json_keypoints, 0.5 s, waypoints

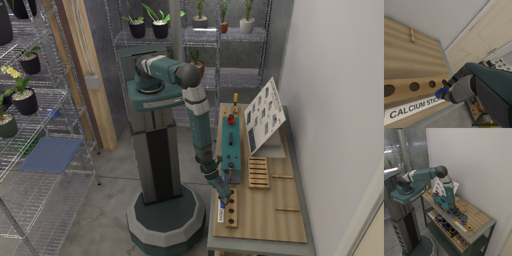R 564 190 91, 2 1 -100, 95 32 2, 0, tips 15 37 125, 16 59 126, 7 45 66. Base. Camera 1370 -168 1236, -75 21 -63, 29 96 -3
{"arm": {"points": [561.8, 188.7, 211.0, 554.9, 186.4, 90.8, 573.8, 192.9, 91.3], "thumb": [15.1, 36.7, 125.0], "index": [15.7, 58.5, 125.8], "middle": [6.7, 44.6, 66.2]}, "base": [0.0, 0.0, 0.000]}

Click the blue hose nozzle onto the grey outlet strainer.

{"arm": {"points": [499.8, 219.3, 279.5, 493.5, 216.3, 159.3, 511.7, 224.7, 159.8], "thumb": [15.2, 43.8, 123.1], "index": [16.7, 51.6, 123.9], "middle": [6.6, 43.9, 66.6]}}
